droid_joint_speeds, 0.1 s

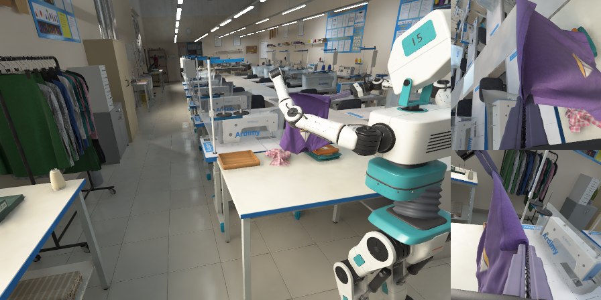R joints 119 47 -116 76 -17 35 -69, 672 -145 438, 55 77 -33, 84 -52 19, 3. L joints 96 24 -44 46 -93 80 -93, 712 153 470, 51 -64 -58, -69 10 -72, 3. Torso joints 355. Base. Camera -598 1007 743, 88 -29 -37, -33 -94 -5

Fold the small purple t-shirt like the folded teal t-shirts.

[-0.21, 0.00, 0.06, -0.03, -0.03, -0.05, -0.14, 0.96, -0.15, 0.00, -0.03, 0.00, 0.01, -0.09, -0.05, 0.99, -0.001, 0.000, 0.000, 0.00]
